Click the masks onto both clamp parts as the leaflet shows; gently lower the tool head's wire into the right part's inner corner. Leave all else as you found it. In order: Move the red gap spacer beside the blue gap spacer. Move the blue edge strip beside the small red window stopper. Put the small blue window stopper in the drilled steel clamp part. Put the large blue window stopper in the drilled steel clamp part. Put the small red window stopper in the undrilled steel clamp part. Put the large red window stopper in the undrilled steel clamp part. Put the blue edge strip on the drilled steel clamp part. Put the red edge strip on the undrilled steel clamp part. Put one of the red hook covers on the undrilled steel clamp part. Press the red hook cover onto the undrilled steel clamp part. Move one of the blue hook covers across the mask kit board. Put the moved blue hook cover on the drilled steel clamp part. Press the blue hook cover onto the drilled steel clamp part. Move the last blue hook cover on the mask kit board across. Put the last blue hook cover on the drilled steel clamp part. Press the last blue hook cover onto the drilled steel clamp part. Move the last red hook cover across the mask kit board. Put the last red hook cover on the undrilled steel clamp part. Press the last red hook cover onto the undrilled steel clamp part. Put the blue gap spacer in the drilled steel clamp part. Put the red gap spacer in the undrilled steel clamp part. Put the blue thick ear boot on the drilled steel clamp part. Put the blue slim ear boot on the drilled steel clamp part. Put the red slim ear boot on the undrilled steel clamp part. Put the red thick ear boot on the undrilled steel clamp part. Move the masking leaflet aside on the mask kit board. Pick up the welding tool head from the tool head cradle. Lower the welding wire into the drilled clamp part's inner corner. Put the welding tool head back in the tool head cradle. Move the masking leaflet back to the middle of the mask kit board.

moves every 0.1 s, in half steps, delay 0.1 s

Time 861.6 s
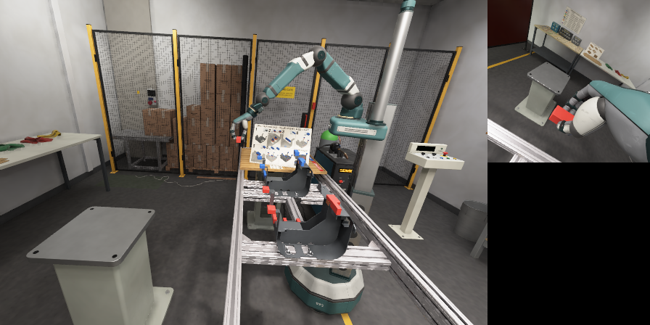C520 R498557514500598479400500500018t515531624i521563625m504564626e593450546

R551500383500478500500
R554500385499480499500
R556500385499480499500
R556500385499480501500
R559498388499480501500
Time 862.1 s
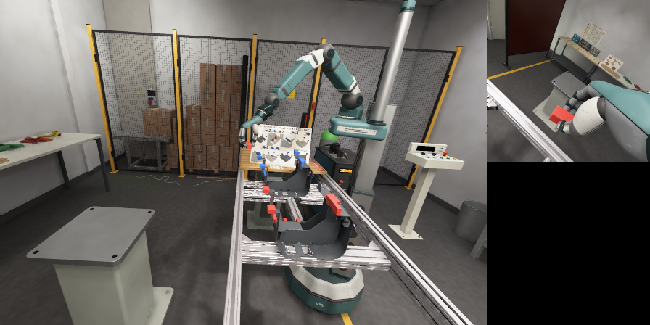C520 R512557483504598479402500481018t515531624i521563625m504564626e598450534

R565498391500480500500
R574500396500478500500
R581500400500480500500
R585498404499480499500
R588498407499480499500
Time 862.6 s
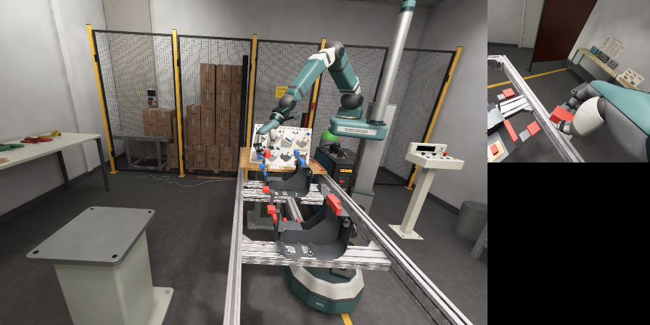C520 R532557456508598480407500462018t515531624i521563625m504564626e605449523

R588500410500480500500
R590500411500478500500
R593498414500478500500
R597498415499480499500
R601498422499480499500
